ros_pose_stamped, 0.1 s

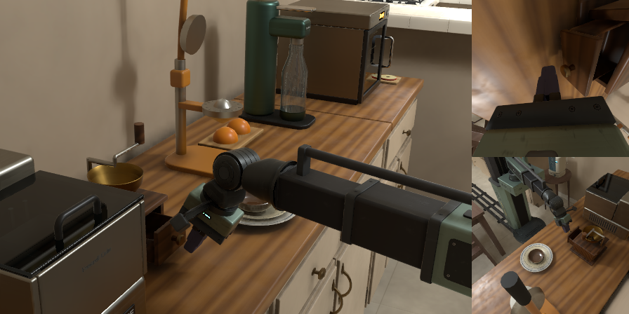R 726 -150 51, 46 0 -89, 89 0 46, 0. Camera 248 730 627, 38 -84 -38, -91 -42 2
pose: {position: {x: 0.7260, y: -0.1496, z: 0.0514}, orientation: {x: 0.688, y: 0.686, z: 0.166, w: 0.165}}
gripper: {position: 0.0000}

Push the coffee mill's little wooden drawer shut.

pose: {position: {x: 0.7401, y: -0.1498, z: 0.0514}, orientation: {x: 0.688, y: 0.686, z: 0.166, w: 0.165}}
gripper: {position: 0.0003}
